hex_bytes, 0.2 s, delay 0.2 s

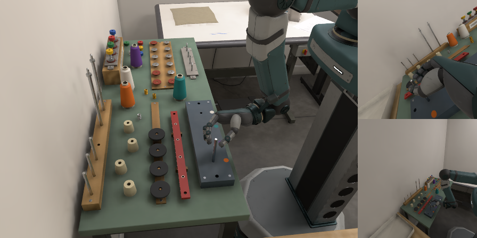R 105 570 545, -46 22 -86, -88 1 47, 21, tips 15 29 124, 21 64 125, 4 65 125. Base. Camera 1513, 0 67 74, 100 0 0

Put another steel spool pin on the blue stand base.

90F8717F37D57FE80BC90800800800800800800800800800800800800
